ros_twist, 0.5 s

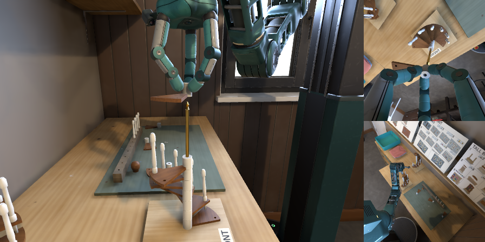R 454 437 299, 3 17 -98, -94 -32 -9, 12, tips 0 -13 151, 14 8 152, -11 6 152. Base. Camera 473 779 337, -3 -96 -28, -100 3 -1

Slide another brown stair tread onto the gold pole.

twist: {linear: {x: -0.003, y: 0.002, z: -0.024}, angular: {x: -0.11, y: 0.00, z: 0.00}}
gripper: {position: 0.000}
thumb: {thumb_x: 0.000, thumb_y: -0.010, thumb_z: 0.005}
index: {index_x: 0.012, index_y: 0.007, index_z: 0.006}
middle: {middle_x: -0.013, middle_y: 0.009, middle_z: 0.008}
cmd_vel: {linear: {x: 0.000, y: 0.000}, angular: {z: 0.000}}
